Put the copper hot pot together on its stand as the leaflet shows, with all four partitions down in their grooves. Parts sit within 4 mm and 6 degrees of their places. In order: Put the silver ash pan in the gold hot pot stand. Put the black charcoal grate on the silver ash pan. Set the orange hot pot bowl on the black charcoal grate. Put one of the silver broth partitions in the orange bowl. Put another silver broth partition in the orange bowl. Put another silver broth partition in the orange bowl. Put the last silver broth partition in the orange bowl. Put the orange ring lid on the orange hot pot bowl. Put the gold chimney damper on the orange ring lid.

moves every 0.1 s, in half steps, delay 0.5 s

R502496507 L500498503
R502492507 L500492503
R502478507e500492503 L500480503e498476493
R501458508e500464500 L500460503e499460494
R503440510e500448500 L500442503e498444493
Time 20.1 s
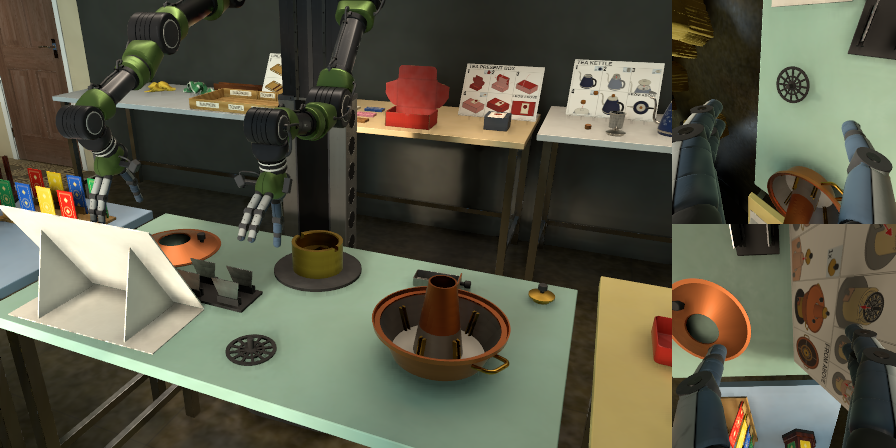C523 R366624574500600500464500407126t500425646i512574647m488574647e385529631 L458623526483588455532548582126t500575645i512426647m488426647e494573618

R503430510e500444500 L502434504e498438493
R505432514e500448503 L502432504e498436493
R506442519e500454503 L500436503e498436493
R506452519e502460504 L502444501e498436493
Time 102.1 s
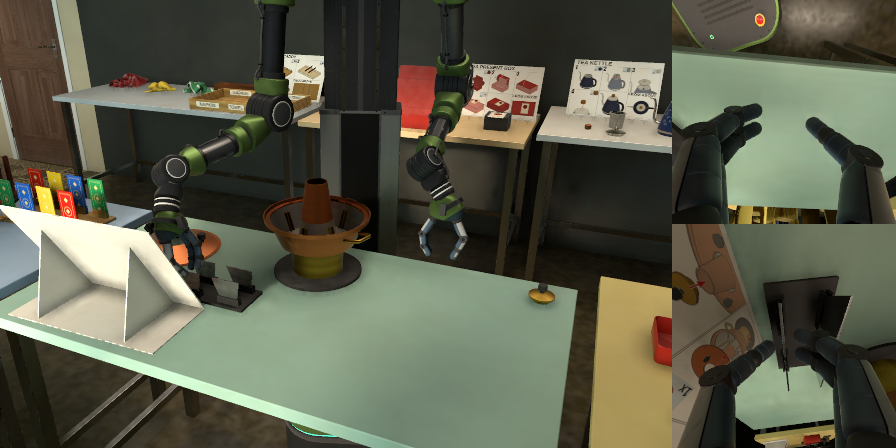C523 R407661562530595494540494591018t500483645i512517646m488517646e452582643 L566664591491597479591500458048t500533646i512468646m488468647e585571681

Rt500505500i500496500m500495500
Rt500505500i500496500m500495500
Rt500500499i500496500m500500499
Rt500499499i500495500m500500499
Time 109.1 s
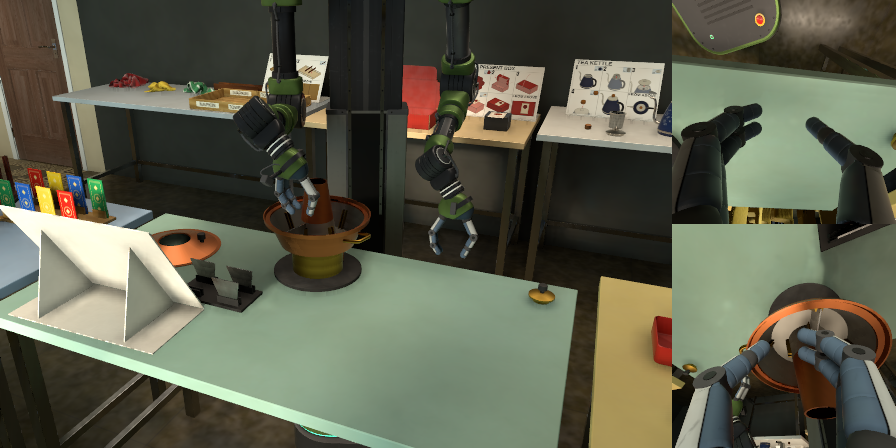C523 R484622564519597516421505561030t500476646i512523646m488523647e474582651 L580664593492598479592499462048t500533646i512468646m488468647e598571685

B495542521
B496531516
B498518509
hold
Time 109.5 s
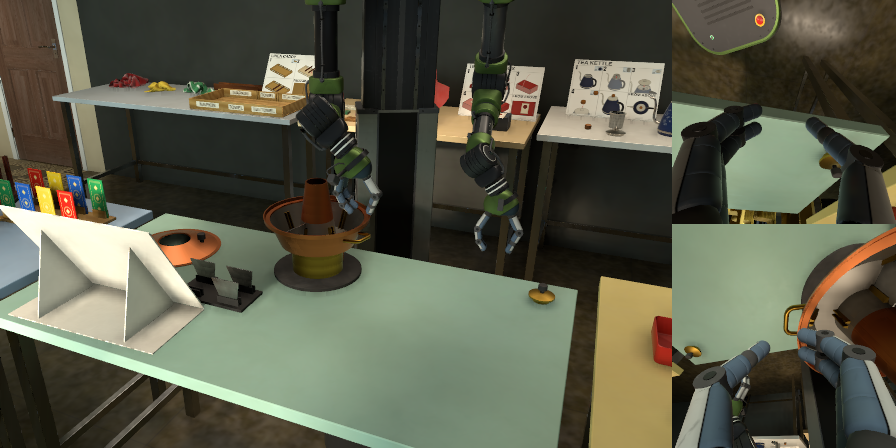C523 R516621564517597517416505555030t500476646i512523646m488523647e494582649 L609664600493597479595500469048t500533646i512468646m488468647e616571692

hold
hold
hold
hold
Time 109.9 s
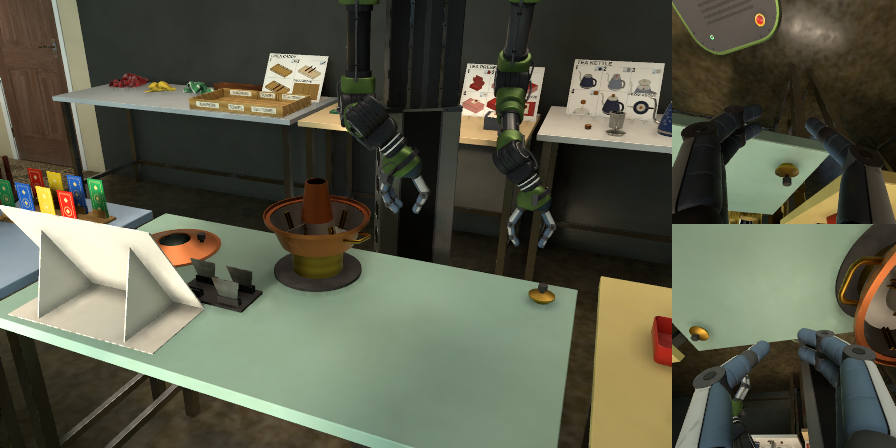C523 R540621566515597518413505549030t500476646i512523646m488523647e513582649 L631664607494597478597500475048t500533646i512468646m488468647e633571699

hold
hold
hold
R497500500
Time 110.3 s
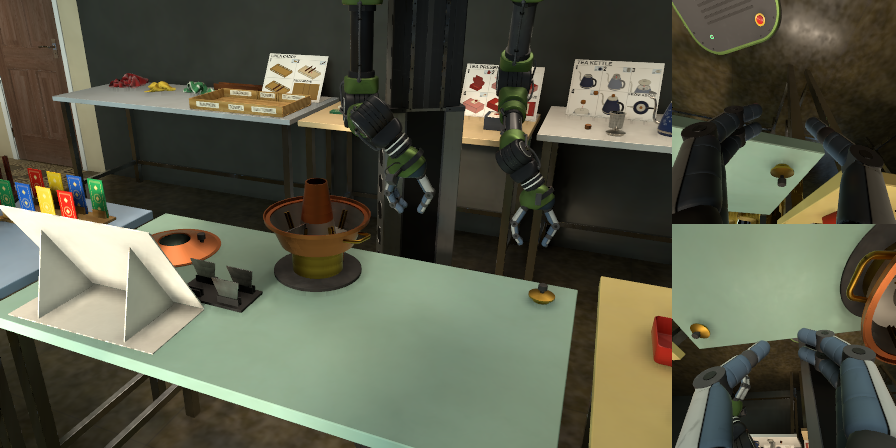C523 R541621565516597518413505549030t500476646i512523646m488523647e515582649 L632664607495597478597500475048t500533646i512468646m488468647e634571700

hold
hold
hold
hold
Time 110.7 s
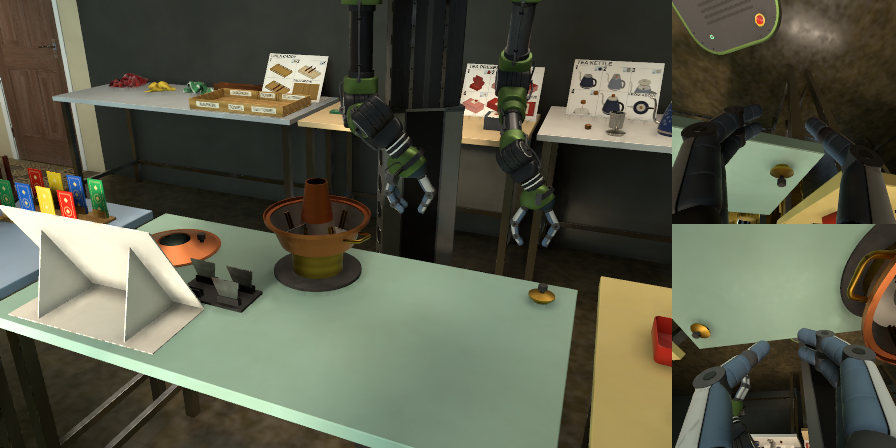C523 R542621566516597518413505549030t500476646i512523646m488523647e515582649 L632664608495597478597500475048t500533646i512468646m488468647e634571700

R467498481503512500500
R426496458506526499500
R379498435508544496500
R345502428508554496500
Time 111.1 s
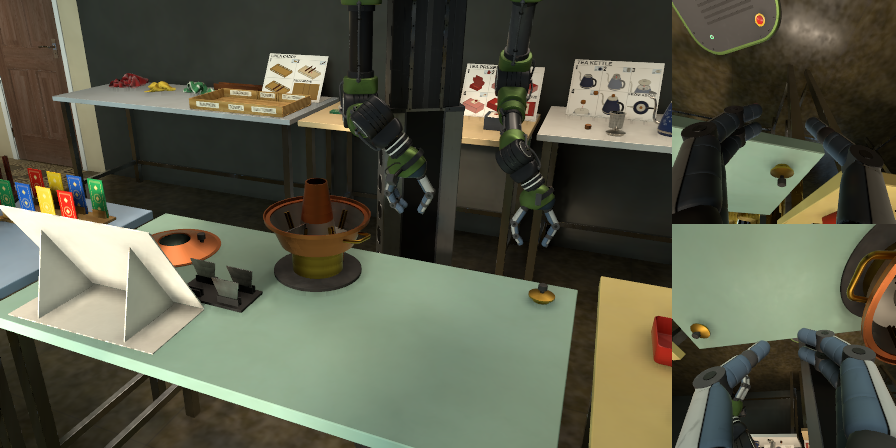C523 R542621565516597518413505549030t500476646i512523646m488523647e515582649 L632664607495597478597500475048t500533646i512468646m488468647e634571700

R321508433508560499500
R307514442507560500500
R301520460506562502500
R296526476506562502500
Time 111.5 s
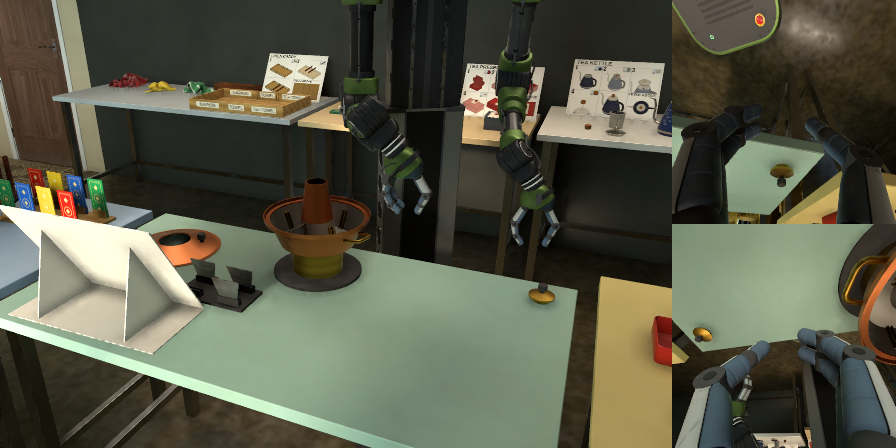C523 R538621563517597518415505553030t500476646i512523646m488523647e515582647 L632664608495597478597500475048t500533646i512468646m488468647e634571700

R296532496506562505500
R296538514508562503500
R300546531508562503500
R304552547508564503500
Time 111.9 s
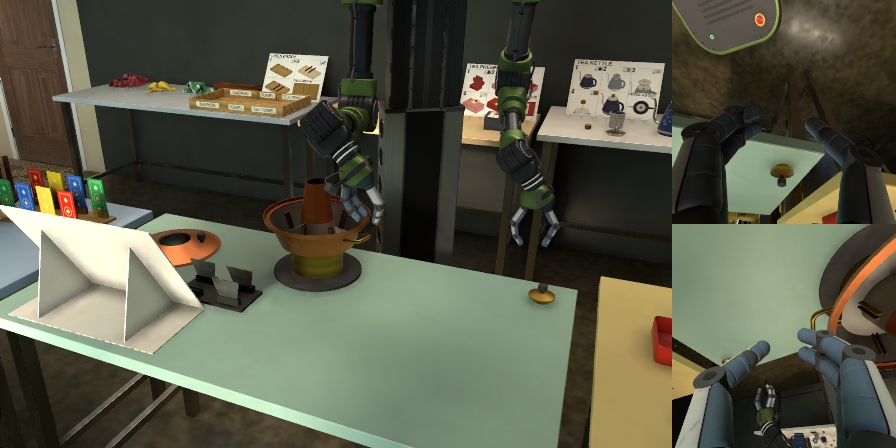C523 R507623550526595516440503580030t500476646i512523646m488523647e510581635 L632664607495597478597500475048t500533646i512468646m488468647e634571700

R312558563508562503500
R317560576508562503500
R325562589508560503500
R332562600505558504500
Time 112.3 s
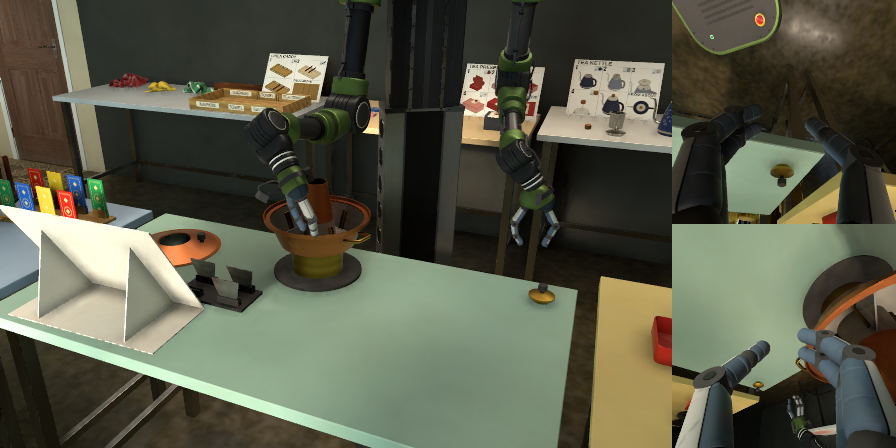C523 R474628549530595510471499596030t500476646i512523646m488523647e502579629 L632664607495597478597500475048t500533646i512468646m488468647e634571700

R348560599504552505500
R369560590502544504500
R411558563502530504500
R451554539
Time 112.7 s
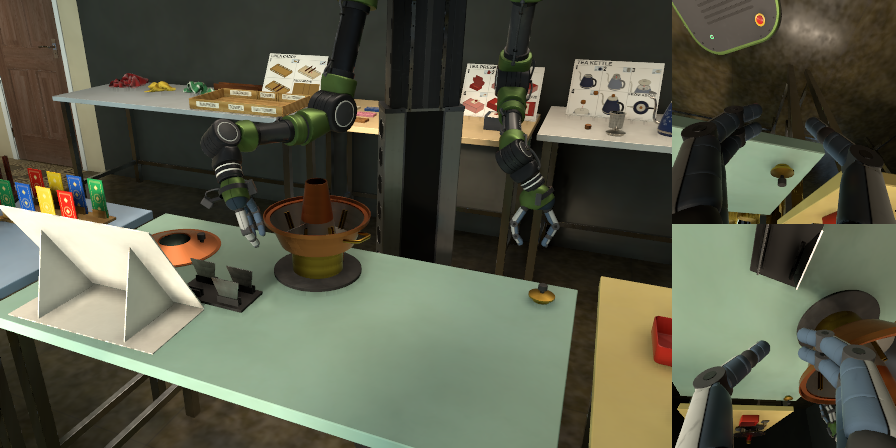C523 R443638558532595503506495600030t500476646i512523646m488523647e491577628 L632664607495597478597500475048t500533646i512468646m488468647e634571700

R483536517
R495518506500502503500
R500504503500502503500
hold
